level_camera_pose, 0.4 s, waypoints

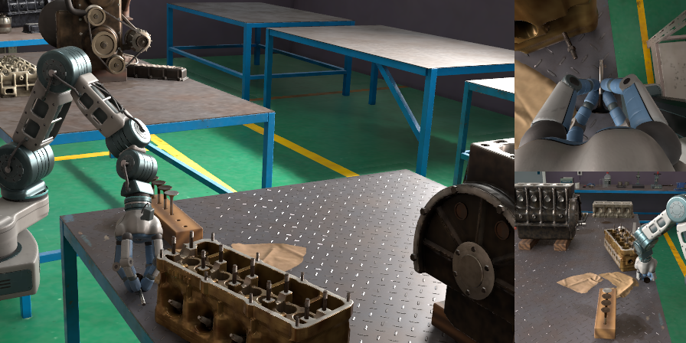R -228 723 1479, 9 85 -52, -90 29 31, 13, tips 0 -14 158, 15 0 158, 0 18 158, -15 0 157. Camera 1501, 1 30 95, 100 -4 0
R443681620509585448410529531013t500500500i500500500m500500500r500500500

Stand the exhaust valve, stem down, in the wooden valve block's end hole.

R443681620509585448410529531006t500508500i491500500m500501500r497500501
